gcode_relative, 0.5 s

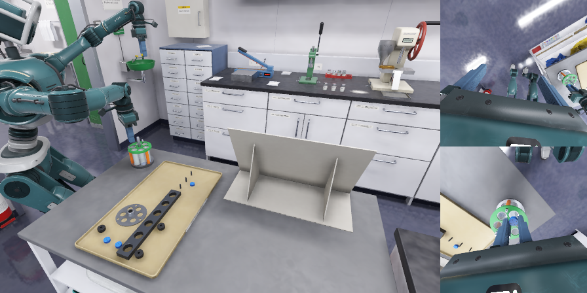R 379 -202 123, 0 0 -100, -21 98 0, 18. L 530 233 405, 0 0 -100, 0 -100 0, 110. Base. Camera 388 -1202 592, 33 81 -49, 92 -38 -2

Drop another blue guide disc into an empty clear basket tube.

T1 G91 G1 X-0.1 Y0.3 Z-19.4 A0.0 B0.0 C0.0 S15.0
